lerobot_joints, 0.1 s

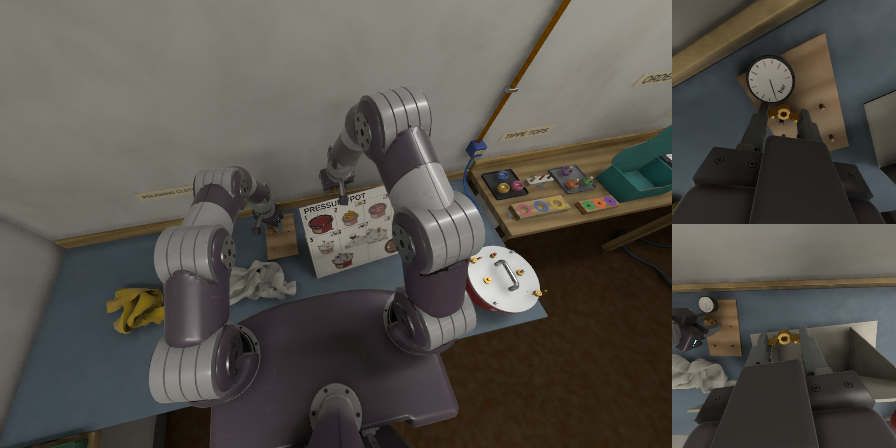R joints -10 29 27 93 1 13 -1, 522 -107 220, 30 6 -95, 17 -98 0, 43. L joints -7 65 27 59 0 28 -27, 523 132 32, 1 0 -100, -56 -83 0, 43. Torso joints 827. Base. Camera 9 -13 886, 49 -10 -87, -20 -98 0
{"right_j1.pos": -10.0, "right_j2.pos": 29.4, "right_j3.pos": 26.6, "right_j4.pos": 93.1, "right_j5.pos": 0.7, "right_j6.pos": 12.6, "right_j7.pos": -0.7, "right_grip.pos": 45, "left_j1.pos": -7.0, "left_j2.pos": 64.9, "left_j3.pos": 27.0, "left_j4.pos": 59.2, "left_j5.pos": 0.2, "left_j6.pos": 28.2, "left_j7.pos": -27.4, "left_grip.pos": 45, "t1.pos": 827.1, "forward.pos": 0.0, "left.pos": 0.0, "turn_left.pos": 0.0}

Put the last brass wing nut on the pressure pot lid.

{"right_j1.pos": -9.6, "right_j2.pos": 29.0, "right_j3.pos": 26.6, "right_j4.pos": 93.4, "right_j5.pos": 0.6, "right_j6.pos": 12.7, "right_j7.pos": -1.6, "right_grip.pos": 35, "left_j1.pos": -7.0, "left_j2.pos": 64.2, "left_j3.pos": 27.2, "left_j4.pos": 59.8, "left_j5.pos": 0.2, "left_j6.pos": 28.2, "left_j7.pos": -27.4, "left_grip.pos": 35, "t1.pos": 827.2, "forward.pos": 0.0, "left.pos": 0.1, "turn_left.pos": 0.0}
